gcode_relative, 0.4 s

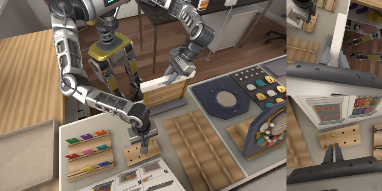R 572 -334 889, 18 -10 -98, -48 -88 0, 9. L 500 -98 1048, -24 -44 -86, -87 49 0, 26. Base. Camera 677 -439 1491, -38 40 -83, 76 65 -3

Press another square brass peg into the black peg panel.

T1 G91 G1 X0.0 Y0.3 Z-17.9 A0.0 B0.0 C-0.6 S9.3
T2 G91 G1 X0.0 Y0.0 Z0.0 A0.0 B0.0 C0.0 S0.0
